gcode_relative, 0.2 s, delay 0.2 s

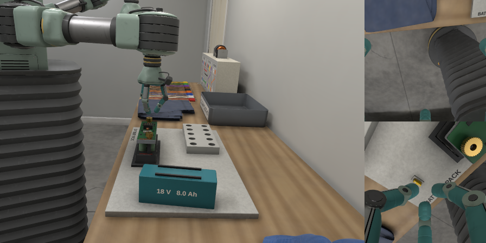R 417 -193 117, 0 0 -100, -96 27 0, 20, tips 0 -18 147, 16 9 147, -16 9 146. L 441 104 330, 0 0 -100, 0 -100 0, 142, tips 0 82 147, 71 -41 147, -71 -41 147. Base. Camera 60 -1074 379, 46 83 -30, 88 -47 6

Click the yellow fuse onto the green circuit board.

T1 G91 G1 X-0.2 Y1.4 Z-21.9 A0.1 B-0.1 C1.5 S20.5
